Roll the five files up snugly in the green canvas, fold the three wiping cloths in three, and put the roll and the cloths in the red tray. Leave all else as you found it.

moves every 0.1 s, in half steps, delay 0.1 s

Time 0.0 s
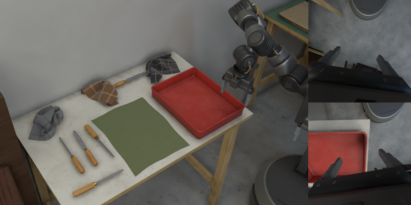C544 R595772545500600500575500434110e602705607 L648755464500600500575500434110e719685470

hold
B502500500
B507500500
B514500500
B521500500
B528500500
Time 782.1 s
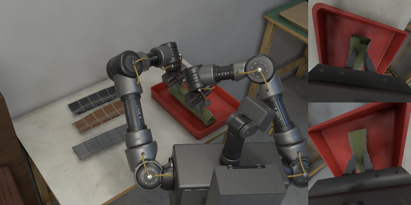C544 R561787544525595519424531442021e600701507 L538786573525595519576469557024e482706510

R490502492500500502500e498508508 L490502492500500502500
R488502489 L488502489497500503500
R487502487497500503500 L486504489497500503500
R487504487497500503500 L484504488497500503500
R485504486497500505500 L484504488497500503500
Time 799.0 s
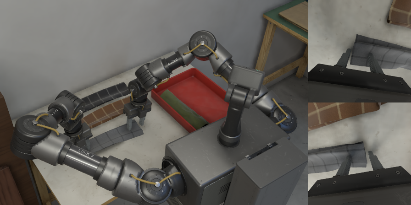C544 R490800525491599494581511558052e552699536 L438800488508599506581489558052e419708428

R500502498 L502504500
R495502495498500502497 L503502503500500498497
L505502503501500496500
R495502497497500503497 L505502505503500497497
R493502496497500503500 L507502506503500497500
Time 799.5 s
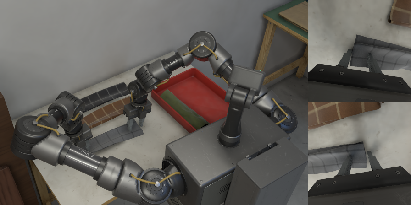C544 R490801525491599494581511558047e552700536 L438801489509599506581489558047e419709429

R493502496497500505497 L505502505503500495497
R493504496497500505500 L505502503503500495500
R493504496497500505497 L505502505505500495497
R493504494495500505500 L505504505505500495500
R493504494495500505497 L505504505504500493497
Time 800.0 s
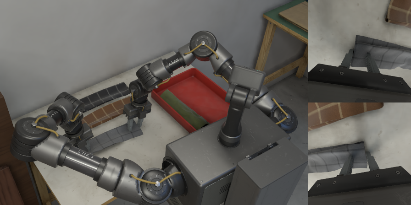C544 R489800525488599492581515557040e553701537 L440800489511599509581486557039e418709427

R493504494495500505500 L505504505
R493504494497500505497 L507504506503500495497
R491504494 L507504506
R493504496498500502497 L507504506503500497497
R491504496 L507504506
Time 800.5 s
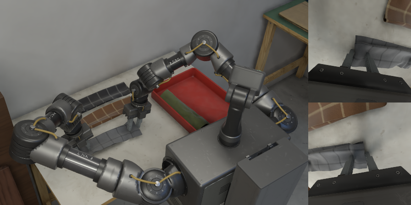C544 R488800524485598490580518557035e554701539 L440800490514598510580482557035e417710426

R493502496500500502497 L507502506500500498497
R493502496 L506502508
R495502497500498502497 L505502505500500498497
hold
R496500499500500502497 L502500502502500500497
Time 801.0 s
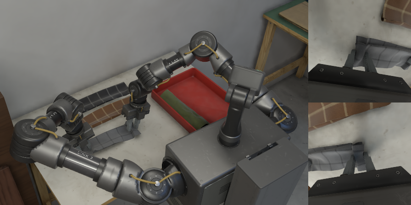C544 R487800523485598489580519557027e553702538 L442800491515598511580481557027e418710427

hold
R498500500500500500497 L500500500500500500497
hold
R502500500500500500497 L500500500500500500497
hold
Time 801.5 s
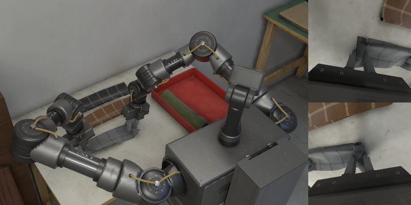C544 R486800523485598489580519557022e553702538 L442800491515598511580481557022e418710427

R500500500500500500497 L500500500500500500497
hold
L500500500500500500497
hold
L500500500500500500497
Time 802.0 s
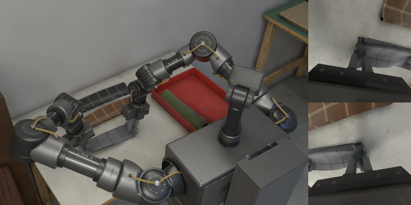C544 R486800523485598489580519557018e553702538 L442800491515598511580481557013e418710427

hold
L500502500500500500497
hold
hold
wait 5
R500496502 L500496500
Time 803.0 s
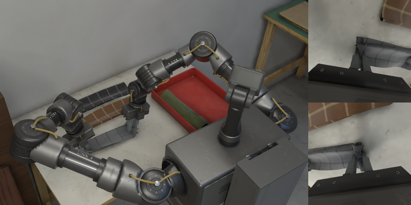C544 R486800523485598489580519557018e553702538 L442800491515598511580481557007e418711427

R500490500 L500492500
R502484500 L500484500
R502480500500500500497 L502480498500500500497
R502478500 L502476500
R500476500 L500476500
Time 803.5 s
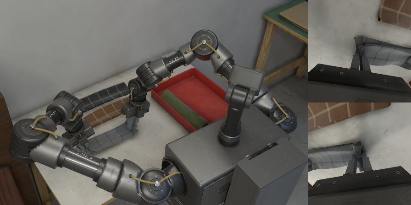C544 R486797523485598489580519557017e554700538 L442797491516598511580481557005e418709426

R500476500 L500476500
R500476500 L500476500
R500478498 L500476500500500500507
R500480500 L500478500e507480497
R500484500 L500484500e506484499
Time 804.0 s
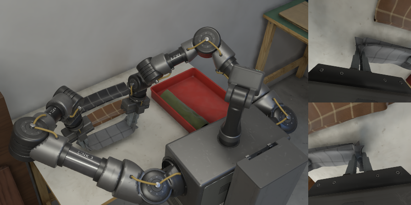C544 R486791523485598489580519557017e555696537 L442791491515598511580481557005e419706425

R500488500 L502488500500500500507
R502494500
hold
hold
R500500500
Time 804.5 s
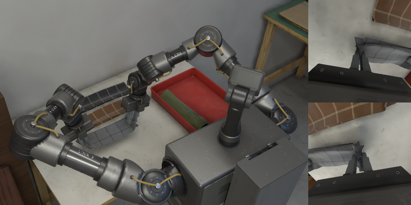C544 R486789523485598489580519557017e556695537 L442789491516598511580481557006e419704425

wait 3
R502492500500504500500 L497492505500504500500
R504484501500506500500 L495484511500506500500
R506474501500512500500 L494474519500512500500
R508468502500516500500 L494466527500516500500
R512464503500520500500 L492462537500520500500
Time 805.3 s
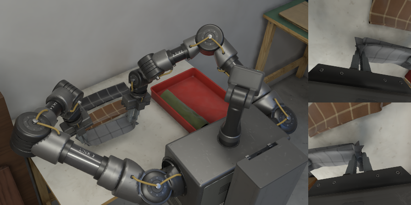C544 R487786523484598490583519552017e557693537 L441786494516598510583481552006e420702426

R514466503500522500500 L492466543500522502500
R516474504500524500497e520478502 L496476546500524502500
R518482504500526500500e518482504 L497482549500526500500
R518486504500526500497e517488506 L499488549500526500500
R518488504500526500500e517492508 L501490549500526500500
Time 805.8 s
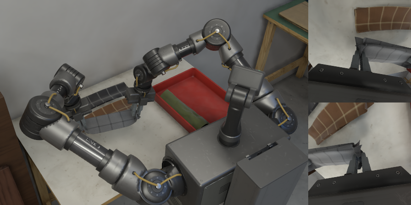C544 R491779524482598494592519534011e562688537 L439779505518598506592481533006e426697438

R518490504498526500500e515492505 L505490552500526502500
R518490504500526500497e515492505 L507490553502526502500
R520492504500526498500e513494505 L511492554502526500500
R520492504500526498497e515494507 L511492552500524500500
R519494506500526500500e515494507 L514494554500524500500
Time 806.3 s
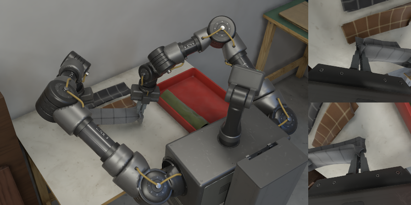C544 R495776525481598498597519511004e566686539 L441776519519598502597481511006e435695453

R523496507500524500500e515494507 L516494555500526502500
R523496507500524498500e515494505 L518496555502526502500
R523496507500526498500e513494505 L521496554502524502500e555514564
R521498505498524498507e513496507 L520498548500522502500
R520500504498520498500 L519498541500518500500
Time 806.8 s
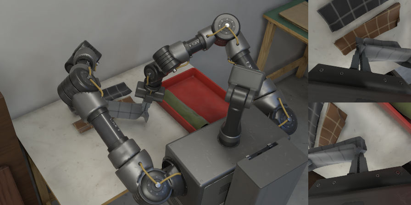C544 R500775527481598502598520489004e570685541 L446775532519598498598481489006e448696469

R515502505500514498500 L515500532500514500500
R512500503500508500500 L510500521502510502500
R506500499500504500500 L502500511
R502500498
hold
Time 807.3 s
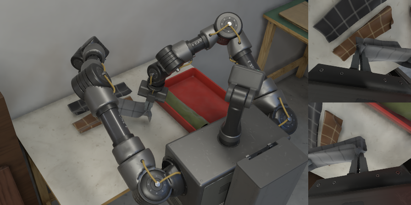C544 R503775527481598504596520480004e572684542 L450775539518598496596481480006e457698478

hold
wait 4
B500500499
B500500497
B500500494
B500500492
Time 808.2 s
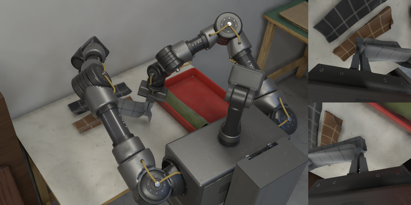C544 R503775528481598504596520480004e572685542 L450775539518598496596481479006e458698479

B500500490
B500500489
B500500487
B500500486
B500500485
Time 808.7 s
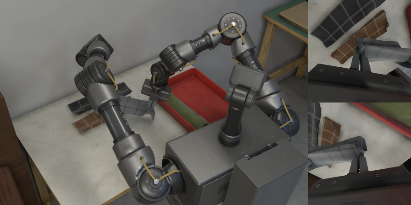C544 R506775530481598505595520477004e576685542 L454775543518598496595481476006e460698483

B500500484
B500500483
B500500483
B500500483
B500500482
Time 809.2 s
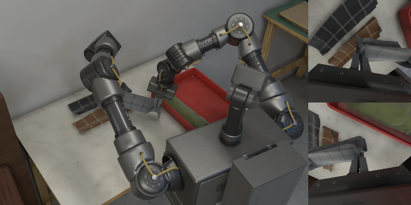C544 R513775534481598506594520471004e583685541 L461775550518598495594481470006e463698489

B500500482
B500500482
B500500483
B500500483
B500500485
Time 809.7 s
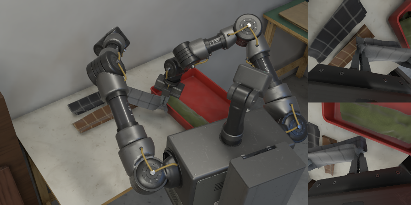C544 R520775537482598507592520465004e591685540 L470775557518598493591481464006e468698496

B500500485
B500500487
B500500488
B500500490
B500500491
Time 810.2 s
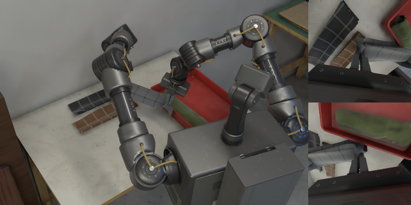C544 R526775540482598508590520460004e597685539 L476775562517598493589481459006e471698501

B500500493
B500500495
B500500497
hold
hold
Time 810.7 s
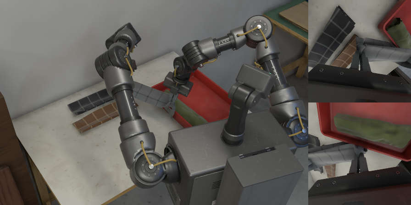C544 R528775541482598508589520458004e599685539 L480775564517598492589481457006e473698504

B500500499
hold
B500500498
B500500497
B500500496
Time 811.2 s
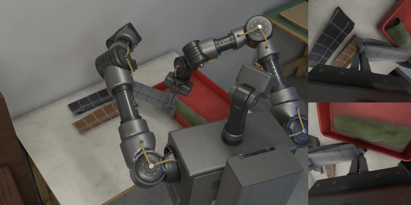C544 R529775541482598508588520458004e600685538 L480775565517598492588481457006e473698504

B500500496
B500500496
B500500495
B500500494
B500500494
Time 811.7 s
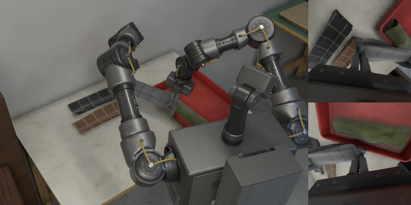C544 R531775542482598509588520456004e601685538 L483775566517598492588481456006e474698506

B500500494
B500500493
B500500492
B500500492
B500500492
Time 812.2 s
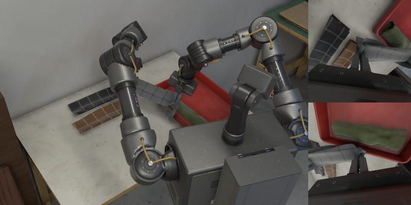C544 R534775543483598509587520454004e604685537 L486775568517598491586481453006e476698508

B500500492
B500500491
B500500491
B500500491
B500500491
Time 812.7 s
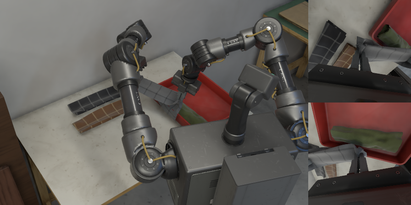C544 R537775544483598510585520451004e608685536 L491775571516598491585481451006e479698511

B500500491
B500500491
B500500491
B500500491
B500500491
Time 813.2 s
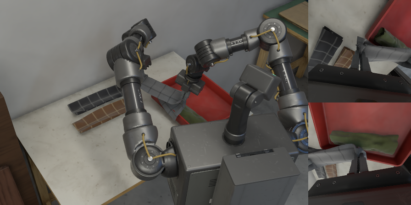C544 R541775545483598510583520448004e611685535 L496775574516598490583481448006e482698514

B500500491
B500500491
B500500491
B500500491
B500500492
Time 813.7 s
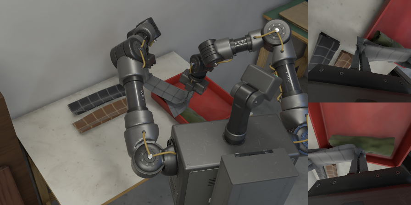C544 R545775546484598511582520446004e615685533 L500775576516598490581481445006e485698517

B500500492
L496500499 B500500493
B500500493
B500500494
B500500494
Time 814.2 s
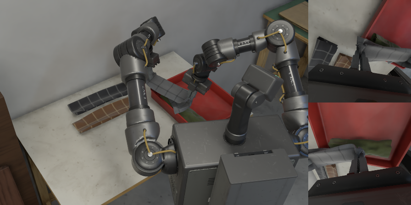C544 R548775546484598511580520444004e618685532 L505775578515598489580481443006e487698519

B500500494
B500500495
B500500496
B500500496
B500500496
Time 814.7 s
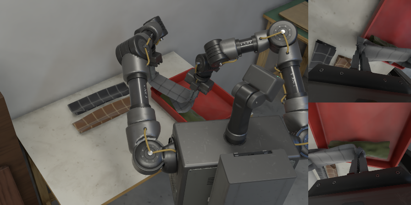C544 R551775547484598512579520442004e620685531 L507775579515598489579481441006e489698521

B500500497
B500500498
B500500498
hold
B500500498
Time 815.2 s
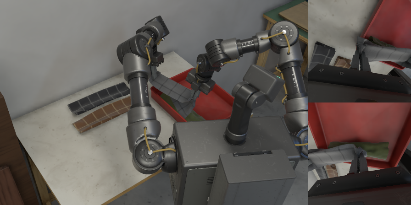C544 R552775547484598512578520441004e621685531 L509775580515598489578481441006e490698522

B500500490
B500500474
R504500499 L500500500 B500500456
R508500500 L504500501500500502500 B500500443
L504500501 B500500438
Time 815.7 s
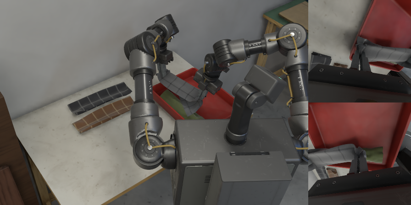C544 R563775548486598513573520434004e628685527 L523775585514598488572481434006e497698527

R505500497 B500500439
B500500448
B500500464
R497500497498500498500 B500500482
L491500502
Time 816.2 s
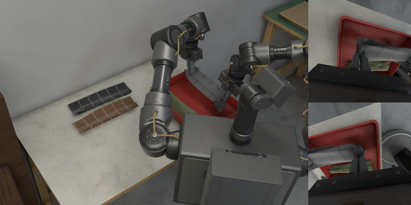C544 R586775548488598516560520422004e647684514 L553775591511598485559481421006e519698540

R494502499 L489500502500498500500
hold
hold
hold
R500500500500500500500 L500500500500500500500
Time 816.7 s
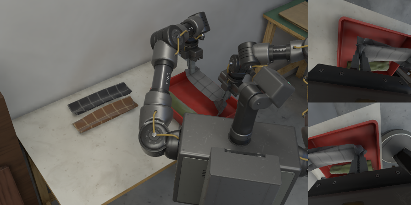C544 R585775548488598515559519422004e647685513 L553775591511598485559481422006e520698540

R500498500
R500492500 L498498500
R502486500
R504480501500498500500 L500496500500498500500
R505476503500496500500 L500494500
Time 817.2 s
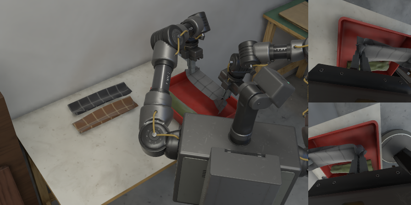C544 R585773548488598516560519422004e647684513 L553775591512598485559481422006e520698540

R508474508500496500500 L500494502500496500500
R512476511498494500500 L500494502502496502500
R515478514500492500500 L498494500502494502500
R519484517500490500500 L498494500500494500500
R520488519500490498500 L500496500500492500500
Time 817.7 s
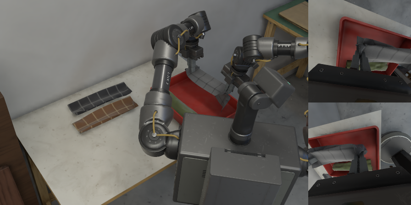C544 R588768551487598515564520426004e649681511 L553773591511598485562481424006e520697540

R520492519500490498500 L500498500500492500500
R518494518500492500500 L500498500500492500500
R517498516500492500500 L500498500500494500500
R514500511500494500500 L500498500
R508500508500496500500 L498500500500498500500
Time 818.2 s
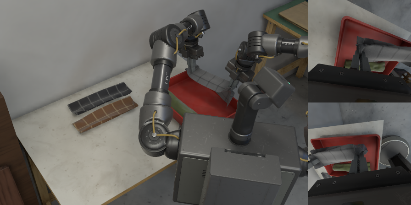C544 R593766555486598514570519431004e652681510 L553773591513598486567481428006e519697540

R505498503
R502498500 L498500500
hold
hold
R502504498 L500502500
R500510498 L500506500
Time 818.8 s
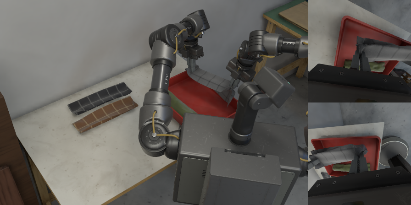C544 R593766556486598514570520432004e653681510 L553773591513598486567480429006e518697540

R501518496 L500514500
R499522494 L500518498
R498526491500502500500 L500518498502502500500
R496524491500504500500 L500516500
R490520488500506500500 L500516500500504500500
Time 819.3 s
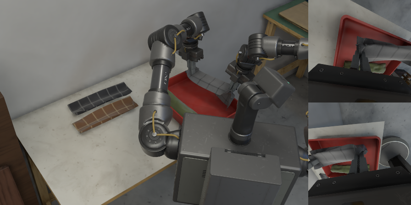C544 R593771555486598514570520432004e653684512 L553776590513598486567481428006e517699541

R487516485498508498500 L500514500500506500500
R484514482498510498500e483498502 L498510500500508500500
R480510481500510500500 L498508500500506500500
R480508481500508500500 L498508500500506500500
R482508482500510500500 L500508500500506500500
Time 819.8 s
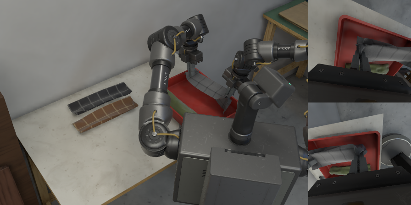C544 R590775552487598515565519427004e650685513 L553779590512598485563481425006e517700541

R479508483500510500500 L500506500500508500500
R480508481500510500500 L498506500502508500500
R480508481500510500500 L498506500502508500500
R479508483500510500500 L498508502500506500500
R477508485498510500500 L500508502500506502500
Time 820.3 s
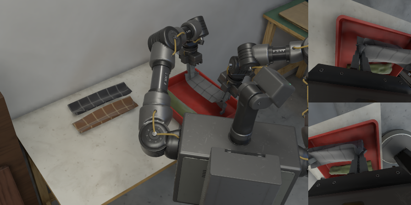C544 R585777547489598516559520421004e646686514 L553781590511598485558481421006e517701542

R479510485498508500500 L500510502500506502500
R479510485500510500500 L500508500500508500500e503510503
R479508485500510500500 L498508500500508500500e501516504
R476508487500510500500 L498508502502506500500
R476508488498508500500 L498510502502506500500
